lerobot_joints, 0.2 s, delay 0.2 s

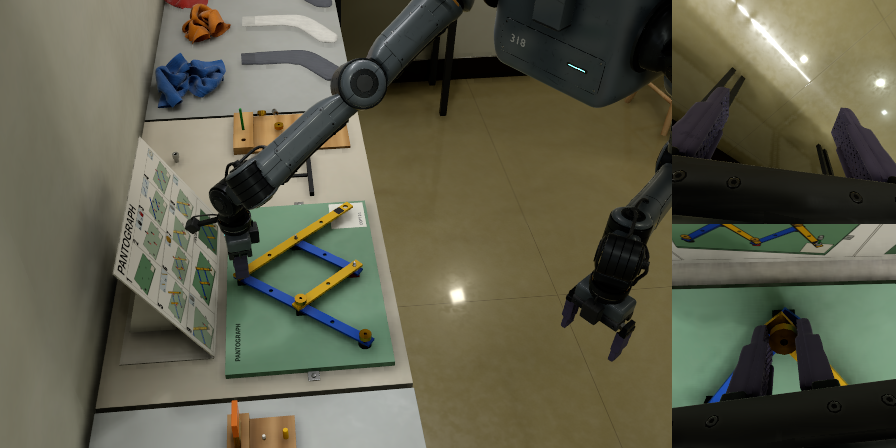R joints 56 -3 42 17 58 -47 132, 603 -328 59, 0 0 -100, -44 -90 0, 24. L joints -31 -3 9 130 14 -99 -23, 242 308 128, 0 0 -100, 0 100 0, 94. Torso joints 536. Base. Camera 1176 670 1220, -48 -56 -67, -76 65 0
{"right_j1.pos": 55.9, "right_j2.pos": -2.6, "right_j3.pos": 42.3, "right_j4.pos": 16.6, "right_j5.pos": 57.6, "right_j6.pos": -47.1, "right_j7.pos": 131.8, "right_grip.pos": 26, "left_j1.pos": -31.4, "left_j2.pos": -3.1, "left_j3.pos": 9.0, "left_j4.pos": 130.0, "left_j5.pos": 13.6, "left_j6.pos": -98.8, "left_j7.pos": -22.7, "left_grip.pos": 100, "t1.pos": 536.3, "forward.pos": 0.0, "left.pos": 0.0, "turn_left.pos": 0.0}

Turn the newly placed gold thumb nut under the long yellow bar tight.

{"right_j1.pos": 55.8, "right_j2.pos": -2.5, "right_j3.pos": 41.8, "right_j4.pos": 16.4, "right_j5.pos": 57.2, "right_j6.pos": -47.5, "right_j7.pos": 130.3, "right_grip.pos": 37, "left_j1.pos": -31.4, "left_j2.pos": -3.1, "left_j3.pos": 9.0, "left_j4.pos": 130.0, "left_j5.pos": 13.6, "left_j6.pos": -98.8, "left_j7.pos": -22.7, "left_grip.pos": 100, "t1.pos": 536.3, "forward.pos": 0.0, "left.pos": 0.0, "turn_left.pos": 0.0}
